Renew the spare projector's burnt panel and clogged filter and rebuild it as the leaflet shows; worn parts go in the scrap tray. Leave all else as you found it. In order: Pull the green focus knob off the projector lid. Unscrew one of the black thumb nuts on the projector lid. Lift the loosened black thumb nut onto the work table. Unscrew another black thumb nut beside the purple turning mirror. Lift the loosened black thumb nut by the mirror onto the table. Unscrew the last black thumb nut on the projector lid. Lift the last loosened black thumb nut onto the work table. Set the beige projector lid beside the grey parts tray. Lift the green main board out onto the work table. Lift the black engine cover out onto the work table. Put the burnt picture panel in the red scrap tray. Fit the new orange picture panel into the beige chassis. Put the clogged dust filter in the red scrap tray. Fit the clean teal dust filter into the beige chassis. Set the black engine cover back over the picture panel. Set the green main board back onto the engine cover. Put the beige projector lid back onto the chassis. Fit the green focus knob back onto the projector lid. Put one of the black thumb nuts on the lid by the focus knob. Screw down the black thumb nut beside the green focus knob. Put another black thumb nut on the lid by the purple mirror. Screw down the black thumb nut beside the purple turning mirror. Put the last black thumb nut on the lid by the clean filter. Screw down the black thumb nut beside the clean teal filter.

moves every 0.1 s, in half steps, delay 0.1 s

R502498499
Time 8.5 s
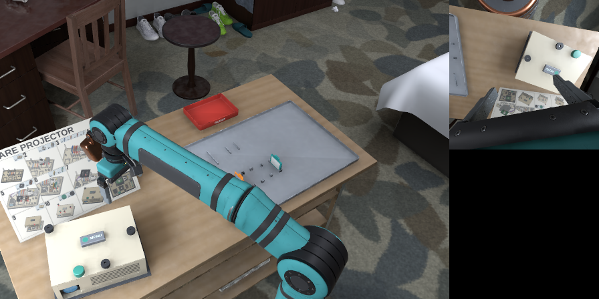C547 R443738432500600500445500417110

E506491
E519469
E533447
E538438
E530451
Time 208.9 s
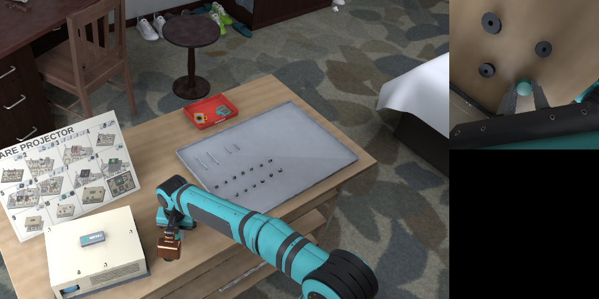C547 R478803436500600500600500491029

R489366489500526500500
R476370482500552500500
R464396470500582500500
R455424463500602500500
R449454459500614500500
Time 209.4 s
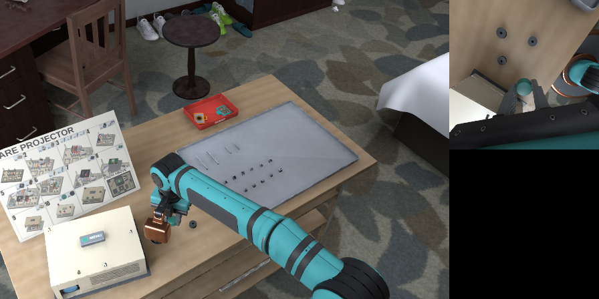C547 R475778434500600500594500467029

R446470459500616500500
R446484458500618503500
R448488459500618503500
R448494459501618503500
R448496458499616502500
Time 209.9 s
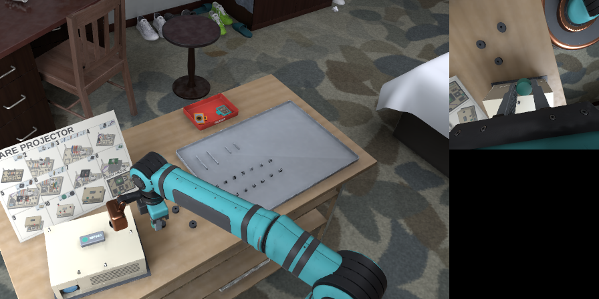C547 R463771425500600500537500407029

R447498459500616500500
R447496458500618500500
R448496459500618500500
R448496458501618502500
R448498458501618502500
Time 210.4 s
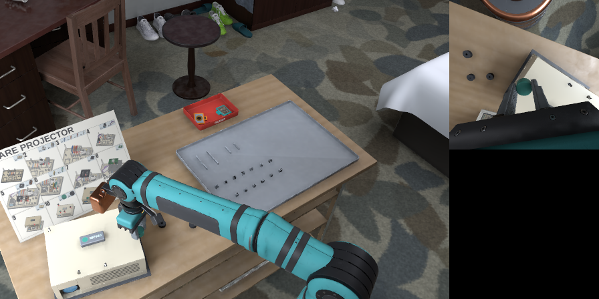C547 R452771417501600500453500412029

R448496457500618503500
R448496459499616501500
R448496459499616502500
R447498460498616499500
R447498460498618500500
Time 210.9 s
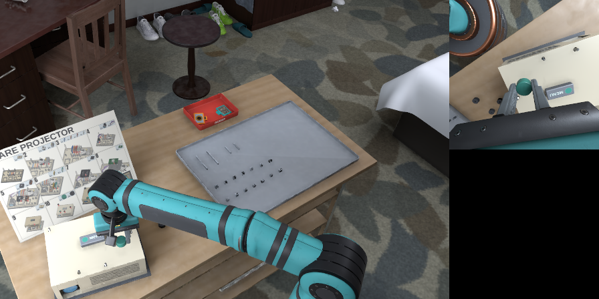C547 R441771408500600500402500479029

R447496460498618500500
R448498459500618500500
R449498458500618500500
R449500459500618500500
R448506459498618501500
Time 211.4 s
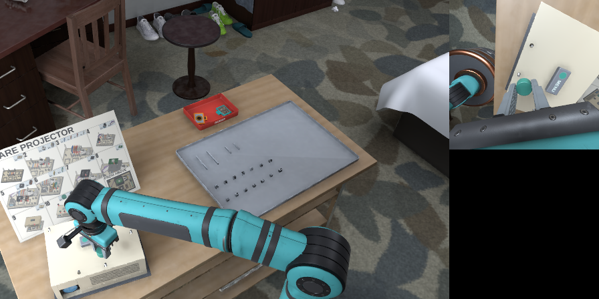C547 R429770399500600500421500561029

R450514460499614501500
R457524466499596502500
R469532475498574499500
R483526486498544500500
R493514493
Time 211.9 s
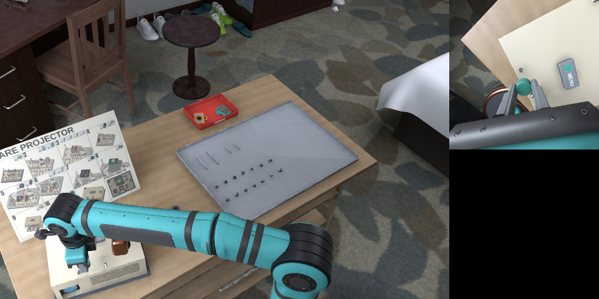C547 R419774392500600500486500599029

hold
R502498500500502500500
hold
hold
hold
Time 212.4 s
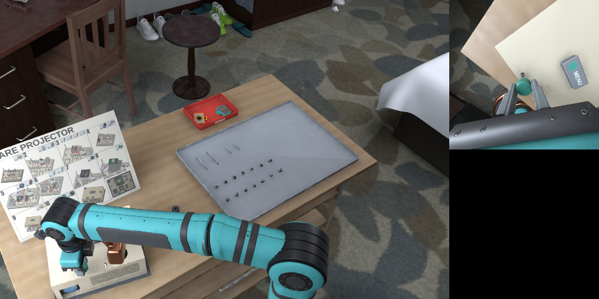C547 R418776391500600500496500600029

R500498500
R496500500
R494504500
R492504500
R492504500
R492504500
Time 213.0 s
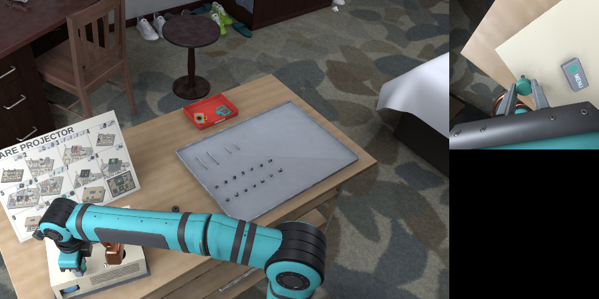C547 R416777391500600500496500600029

R492504500
R492506500
R494506500
R498508500
R500510500
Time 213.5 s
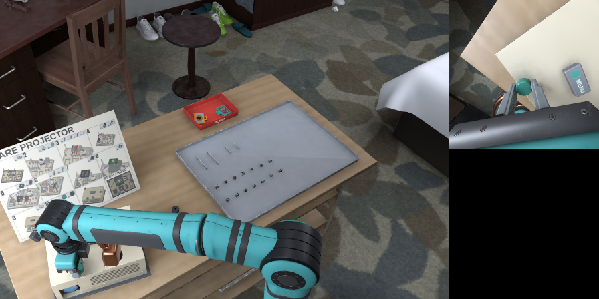C547 R414779391500600500496500600029

R502510500
R502510500
R502510500
R502508500
hold
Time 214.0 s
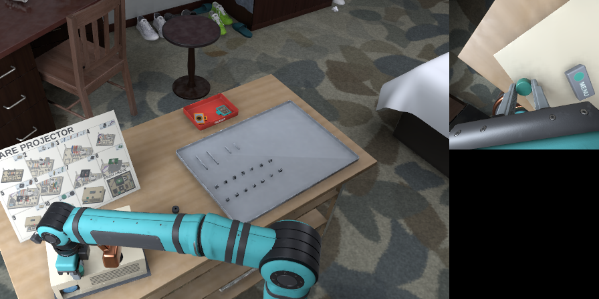C547 R414782391500600500496500600029

hold
R502506500
R502510500
R502514500
R502518500
R502518500500502500500
hold
R500508500
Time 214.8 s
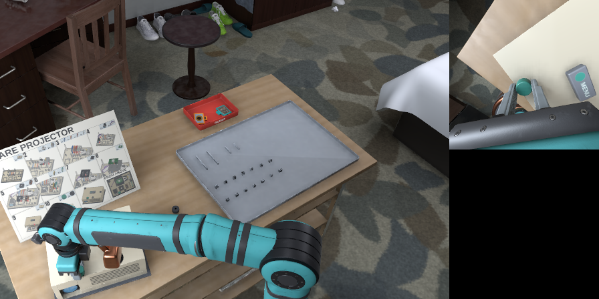C547 R414782391500600500496500600029

R500500500500500500500
R500494500
R500490500
hold
R500488500
hold
hold
R502498500
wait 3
R502498500500500500519
hold
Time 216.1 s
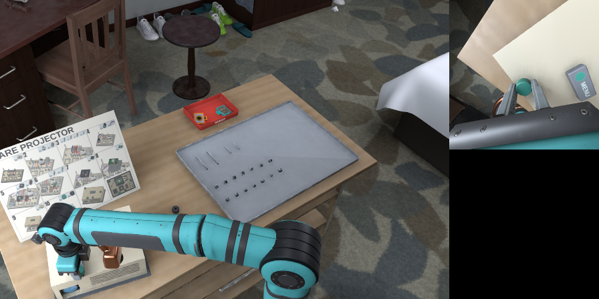C547 R414782391500600500496500600029

hold
hold
R502482500
R502448500
R508414506500492500500
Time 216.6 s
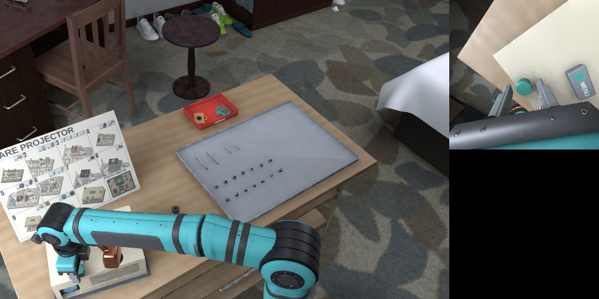C547 R414781391500600500496500600048

R519394521500474502500
R538402542500452500492
R560436567500424500500
R576478583500406500500
R584512592500394500500
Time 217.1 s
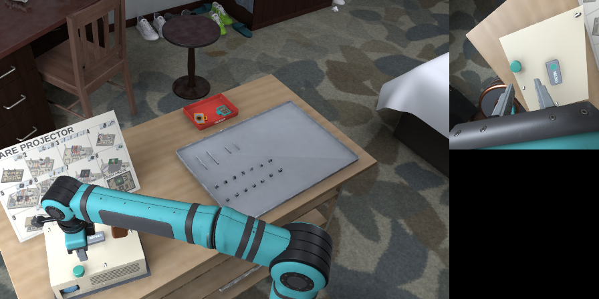C547 R421763399500600500466500594040

R587532594502392501500
R586540595503390499500
R586542596503390500500
R585544596502390499500
R587544596502390499500
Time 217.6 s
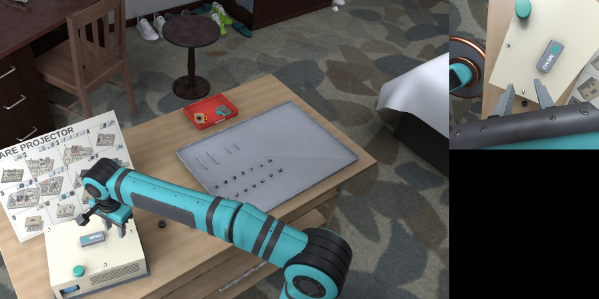C547 R438770419500600499409500541040

R587544597502390499500
R588544594502390502500
R585550593502392500500
R580562587502398500500
R570580577503412499500
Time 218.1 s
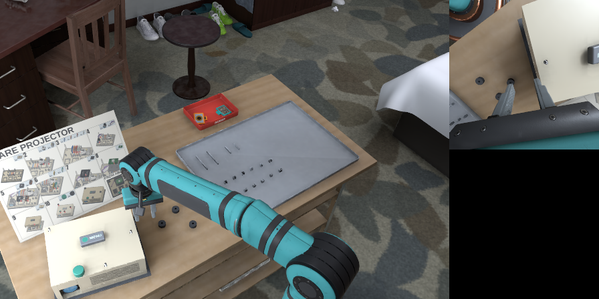C547 R456780439500600499408499462040

R555594559502432501500
R534598535503458499500
R517584517
R506554505
hold
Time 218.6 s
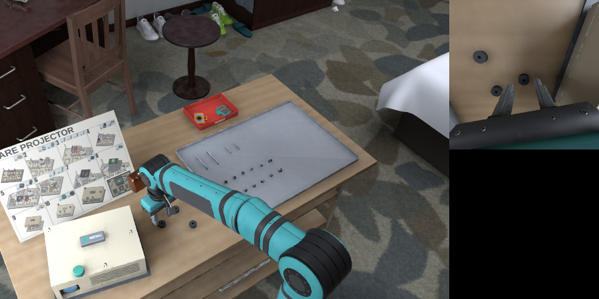C547 R465799449500600500429500430040

R501504499
hold
hold
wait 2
R500518500500498500500
R499538499
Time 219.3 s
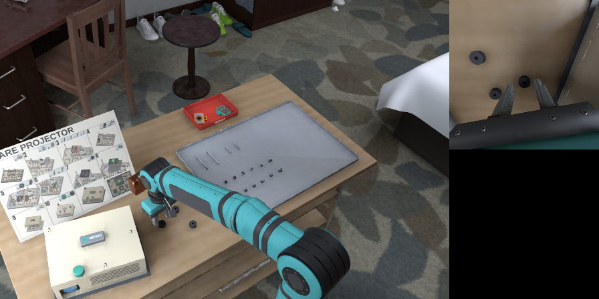C547 R465800449500600500429500430040

R499538499
R499522499
R501504499
hold
R501498499499500501472
